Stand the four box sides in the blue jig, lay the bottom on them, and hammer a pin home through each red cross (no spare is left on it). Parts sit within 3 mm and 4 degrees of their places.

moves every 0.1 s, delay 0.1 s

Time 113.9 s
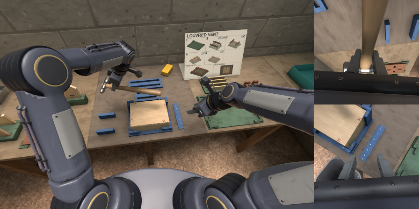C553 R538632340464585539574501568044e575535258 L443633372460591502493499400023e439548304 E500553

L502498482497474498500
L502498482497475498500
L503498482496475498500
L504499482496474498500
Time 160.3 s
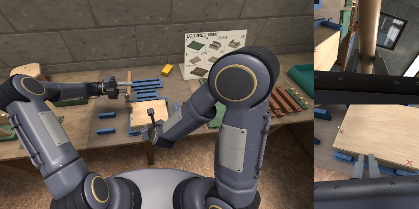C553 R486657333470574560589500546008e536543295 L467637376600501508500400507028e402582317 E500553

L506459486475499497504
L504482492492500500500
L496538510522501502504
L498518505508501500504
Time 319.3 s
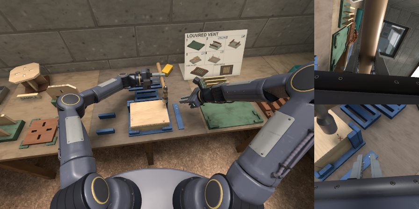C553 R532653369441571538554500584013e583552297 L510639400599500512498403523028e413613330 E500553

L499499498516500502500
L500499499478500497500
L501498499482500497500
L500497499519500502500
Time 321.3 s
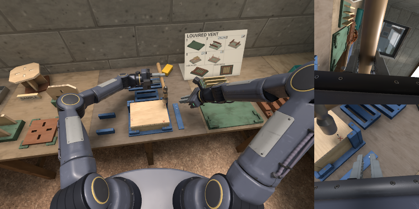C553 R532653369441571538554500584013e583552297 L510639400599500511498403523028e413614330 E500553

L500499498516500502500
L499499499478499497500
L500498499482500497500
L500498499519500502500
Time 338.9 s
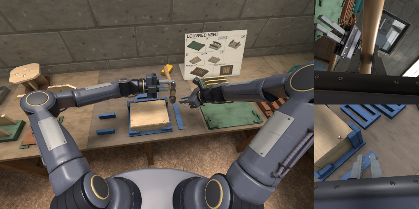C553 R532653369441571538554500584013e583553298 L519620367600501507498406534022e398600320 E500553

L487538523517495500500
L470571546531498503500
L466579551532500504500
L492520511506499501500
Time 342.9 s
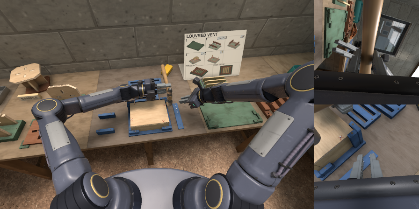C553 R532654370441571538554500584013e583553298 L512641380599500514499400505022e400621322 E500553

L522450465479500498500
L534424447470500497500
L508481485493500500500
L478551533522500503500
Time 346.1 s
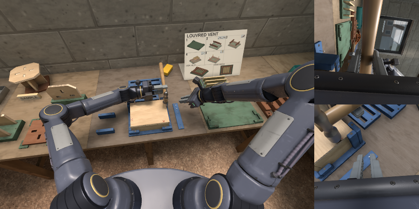C553 R532653369441571538554500584013e583552297 L511646384599498516499400497026e399622321 E500553

L533425445471500497500
L508481485493500500500
L478551535522500504500
L466578554531500504500
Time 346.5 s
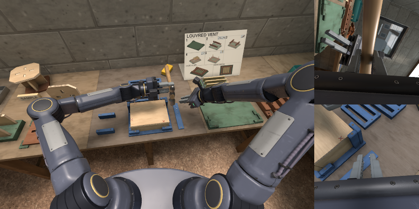C553 R532653370441571538554500584013e583552299 L517632375599501516498401516022e397616322 E500553

L491519512507500501500
L521451464479499498500
L533425445471500497500
L508482484493500500500
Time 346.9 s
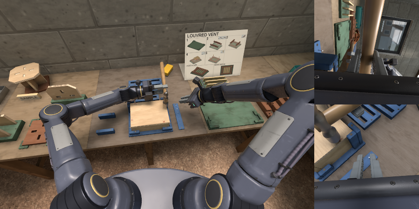C553 R532653369441571538554500584013e583552297 L517631374599499516496402517022e397611320 E500553

L478551535522500504500
L466578554531500505500
L491519512508500501500
L523450463479499498500
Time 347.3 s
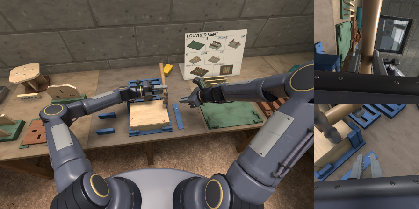C553 R532653369441571538554500584013e583552297 L511646384599499515499400497026e400623321 E500553

L534424444470500496500
L509480483493500500500
L478549534521500504500
L466578554532500505500
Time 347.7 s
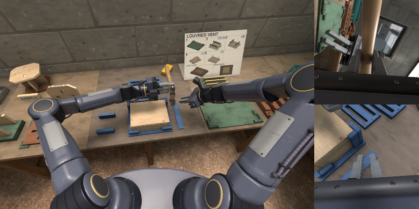C553 R532653370441571538554500584013e583552299 L517632374599501516498401516022e397616322 E500553

L491520512508500501500
L522450463478499498500
L533424444470500496500
L509480484493500499500
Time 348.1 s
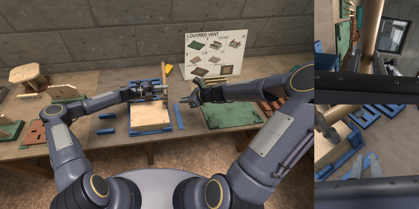C553 R532653369441571538554500584013e583552297 L517632374599500515497402518022e397611320 E500553

L479550535522500504500
L466578554532500505500
L491520512508500501500
L522451463478499498500
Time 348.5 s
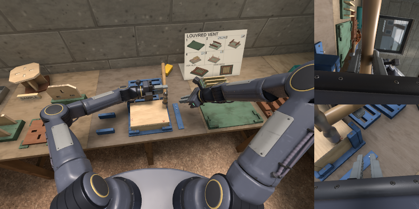C553 R532653369441571538554500584013e583552297 L511646384599498515498400497026e400623321 E500553

L534424444470500497500
L508482484494500500500
L479548533521500504500
L466578554531500505500
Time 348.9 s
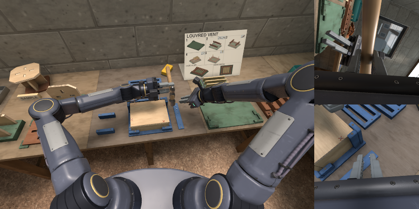C553 R532653370441571538554500584013e583552299 L517632374599500516498401516022e397617322 E500553

L492517511507500501500
L521451464479499498500
L536417439468500496500
L524444458477500497500
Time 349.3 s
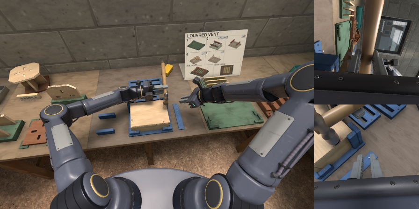C553 R532653369441571538554500584013e583552297 L517632374599500516497402518022e397610320 E500553

L508480485
hold
hold
L500498498
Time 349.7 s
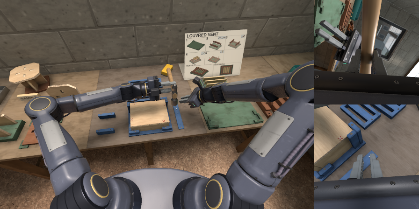C553 R532653369441571538554500584013e583552297 L521623367599500516495405531022e397607319 E500553

hold
L499499501499497500500
L497499505499492499500
L487520520509491501500
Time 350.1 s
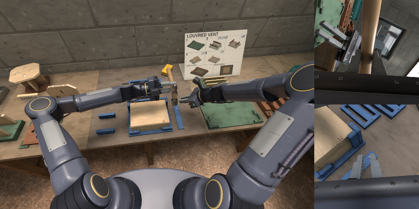C553 R532653369441571538554500584013e583552298 L521623368598501519495405531022e396609319 E500553

L471555542524495505500
L459584559535498509500
L478546529518500505500
L514471478487499497500
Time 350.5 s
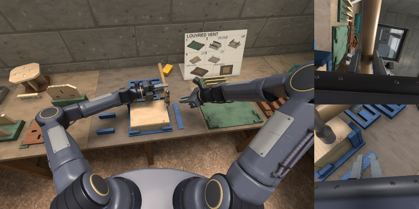C553 R532653369441571538554500584013e583552297 L510644385596502527502400503022e396622319 E500553

L500499499501501495500
hold
L499498500
hold
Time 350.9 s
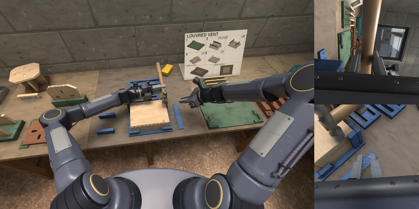C553 R532653369441571538554500584013e583552298 L510643384597499526499400501022e396625319 E500553

hold
L500492499
L501485498500501499500
L505476492496502499500
L510472484492504498500
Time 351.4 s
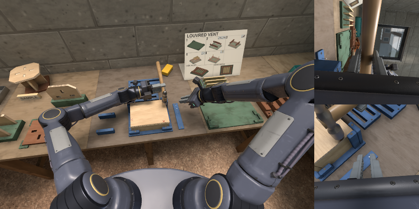C553 R532653369441571538554500584013e583552297 L510640384597499525498400501022e396621319 E500553

L515470477489506497500
L517473473487506497500
L518474471486506497500
L517477474487506498500
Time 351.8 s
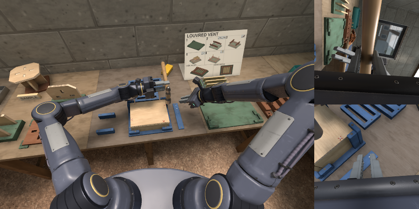C553 R532653369441571538554500584013e583552297 L517628374598499518496402518022e396611320 E500553

L512483481490505498500
L508489487494503499500
L503494493497502499500
hold
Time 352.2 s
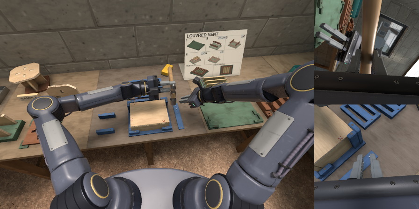C553 R532653369441571538554500584013e583552298 L521622368599499512496405530022e398606320 E500553

hold
hold
hold
L499499500500499500500
L496505505502498501500
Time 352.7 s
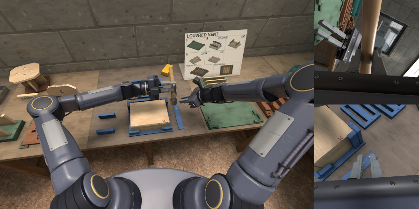C553 R532653369441571538554500584013e583552298 L521622368599499511496405530022e398606320 E500553

L486533526514499503500
L475563547528500504500
L470579557533500504500
L487535524514499502500
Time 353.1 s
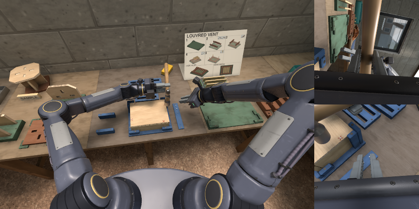C553 R532653369441571538554500584013e583552297 L513644384599499511499400497023e402622323 E500553

L512471477487499499500
L528428445472500497500
L521444457478500498500
L496508504504500501500
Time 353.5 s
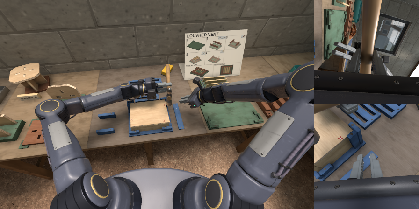C553 R532653369441571538554500584013e583552298 L519627372599500512497403523022e398610322 E500553

L476561546526500503500
L473569550529500504500
L496510506504499501500
L520451461479499499500
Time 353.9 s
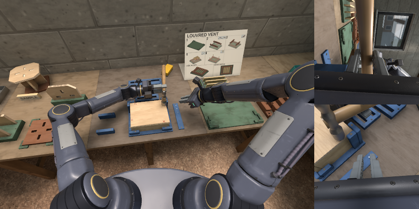C553 R532653369441571538554500584013e583552297 L512645384599499512499400500024e402623323 E500553

L529424441470500497500
L511470476489499499500
L486535525516500502500
L470575557532500504500
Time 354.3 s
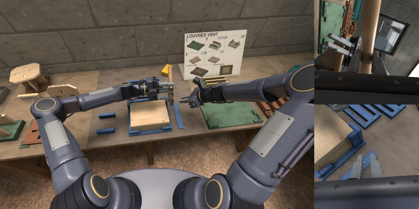C553 R532653370441571538554500584013e583552298 L517634377599500513498401513022e399615323 E500553

L481549535520500503500
L508481485491499499500
L526435449474500498500
L524435450475500497500
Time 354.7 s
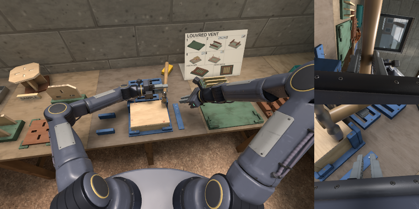C553 R532653369441571538554500584013e583552297 L517633376599499512497401515022e399614322 E500553

L500497496500500500500
L479553540523500503500
L471576555531500504500
L492523515509500501500
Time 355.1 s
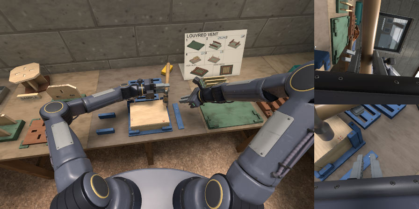C553 R532653369441571538554500584013e583552297 L512645385599498511499400497024e402623323 E500553

L516460468483499499500
L529424442470499497500
L516457466483499499500
L491523515510500502500
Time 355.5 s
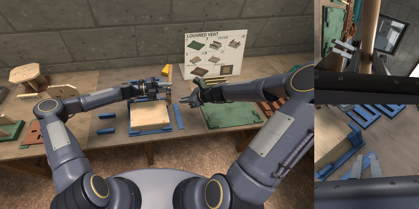C553 R532653370441571538554500584013e583552298 L519627371599500513497403523022e398609322 E500553

L472570553530500503500
L477560543525501503500
L503494494497500500500
L522443456477499499500
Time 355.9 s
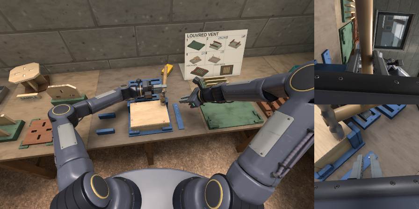C553 R532653369441571538554500584013e583552297 L513643383599499512499400502023e402621323 E500553

L528424443470499496500
L519448460479500497500
L506482485
hold
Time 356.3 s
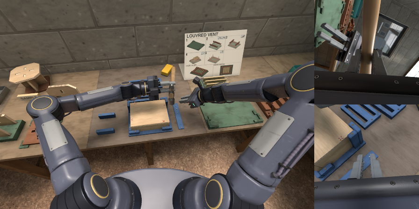C553 R532653370441571538554500584013e583552298 L521623368599500513496405530022e397606321 E500553

L499498500500500500500
hold
hold
R505493495500500500531 L493500498501499500500
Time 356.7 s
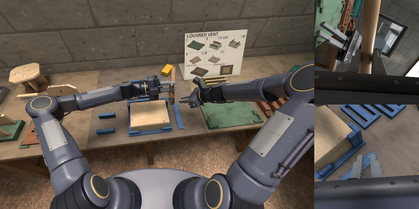C553 R532653369441571538554500584013e583552298 L521623368599500513496405530022e397606320 E500553

R510485491 L483503498503497500500
R516473483 L468506496506495501500
R519466474500501499500 L456508494508493502500
R514467462497506496500 L449509494509492502500
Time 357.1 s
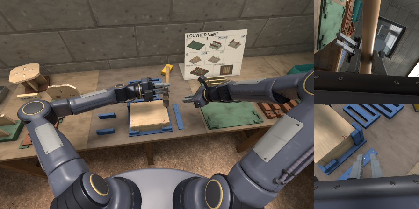C553 R538643363441571539555500584029e582545286 L509626367598501519496403522022e388608312 E500553

R506474453494510493500 L448510494510492502500
R498480452493512492500 L450510494510492502500
R494483452493512491500 L451511494509492503500
R485486460494511493500 L459513495508493502500
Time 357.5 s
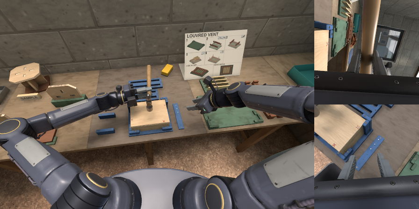C553 R538634344456580540567500574044e577536262 L487630365595500531498400507022e375612296 E500553

R475487469494509494500 L465519496507494501500
R464489480496506496500 L475522497504496501500
R453492490498503498500 L487521498
R452495498 L498514499500500500500
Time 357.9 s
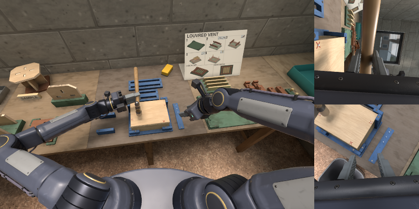C553 R524630335465585539574499568044e576535256 L476639364593500537500400500022e371619287 E500553

R458496502
R465497503e480496518
R466498503e470494513 Le500504499
R460497504e459493510
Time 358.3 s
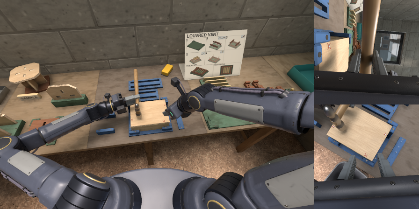C553 R507629337465585539574500567044e568533264 L476641364593500537500400499022e371621287 E500553

R455496505e454494509 L500499499
R450496506e449496508
R449496506e449499506
R458497504e459501504
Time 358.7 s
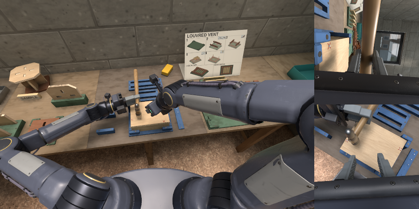C553 R487628340465585539574500567044e547531267 L476641364593500537500400499022e371622287 E500553

R471497502e472502502
R486498501e486501501
Re496501501
hold
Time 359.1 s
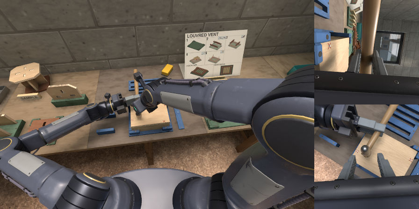C553 R479627341465585539574500567044e540532267 L477641364593499537500400499022e371622287 E500553

hold
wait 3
R502499498
hold
hold
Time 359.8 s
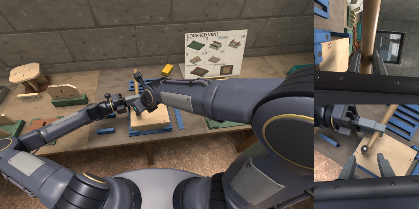C553 R480627341465585539574500567044e540532267 L476641364593499537500400499022e371622287 E500553

hold
R498506502 L501501499
R495512505e483503508 L501504500499499500500
R492519509e477506512 L501506500
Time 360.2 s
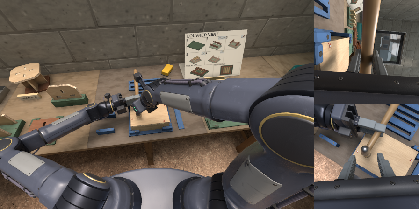C553 R478630342465585539574500567044e537533269 L476642364593500537500400500022e371623287 E500553

R491521510e476508515 L501505500499500500500
R492520509e479508515 L501503499
R493515506e484506512
R497507503501501501500e491504507
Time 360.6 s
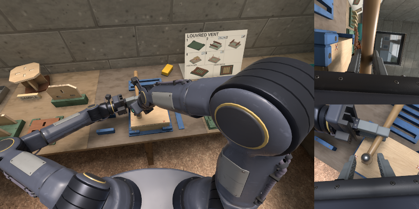C553 R475638346465585539574500567044e529536274 L477644364593500537500400500022e371624287 E500553

hold
R501499499
R501499499500500500460
R501499499500500500460
R501499499500500500460
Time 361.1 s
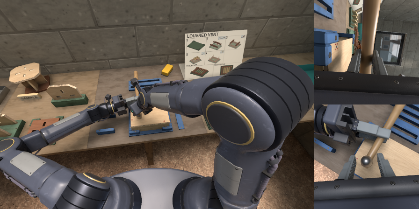C553 R474639346465585540574500567044e528536275 L477644364593500537500400500022e371624287 E500553

R501499499500500500461
hold
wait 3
L501499499500500500514
hold
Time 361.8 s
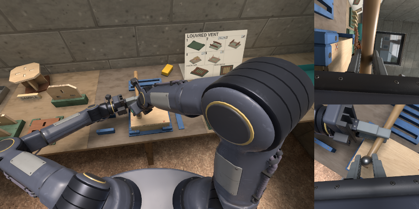C553 R474639346465585539574500567022e528536275 L477644365593500537500400501022e371624287 E500553

hold
hold
hold
hold
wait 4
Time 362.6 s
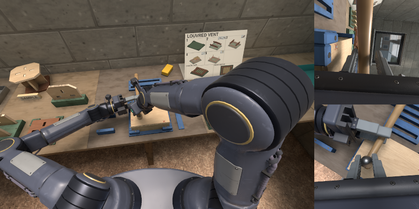C553 R474639346465585539574500567022e528536275 L477644365593500537500400501036e371624287 E500553

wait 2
L501499502500501500500
L501499508500503500500
L500499515500506500500
L500499522501509500500
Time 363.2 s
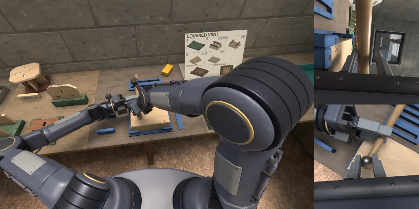C553 R474639347465585540574500567022e528536275 L477644367594500534500400501036e373622291 E500553

L499498527501511500500
L500498528501512500500
L500498524501510500500
L500499518500508501500
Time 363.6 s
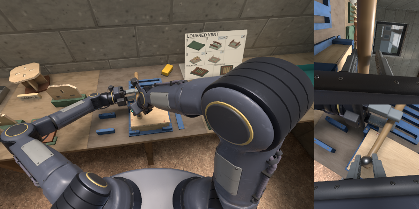C553 R474639346465585540574500567022e528536275 L476644378598500519500400500036e381619304 E500553

L500499511500505501500
hold
L501499500
hold
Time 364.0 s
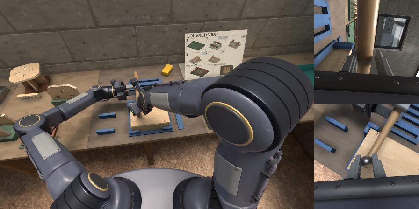C553 R474639346465585540574500567022e527536275 L476644382599500513500400500036e384619308 E500553

L501499499500499500464
hold
hold
hold
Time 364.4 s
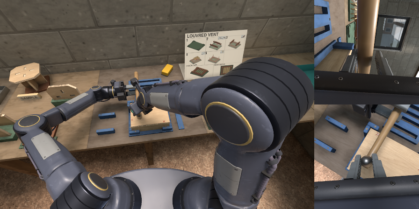C553 R474639346465585539574500567022e527536275 L476644382599500514500400500036e384619308 E500553

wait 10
L502499499
hold
hold
hold
R500499498500499500518
hold
hold
